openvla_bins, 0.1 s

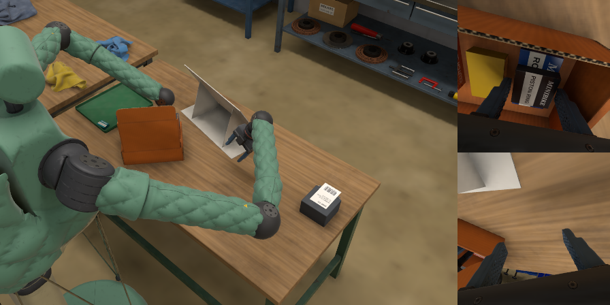R 24 -6 1910, -51 56 65, 55 80 -25, 80. L -275 -62 2060, 2 83 55, 99 -8 9, 63. Base. Camera 2251, 1 -70 -71

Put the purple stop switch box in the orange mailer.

128 128 128 128 128 128 185 128 116 119 128 128 128 146 128 128 128
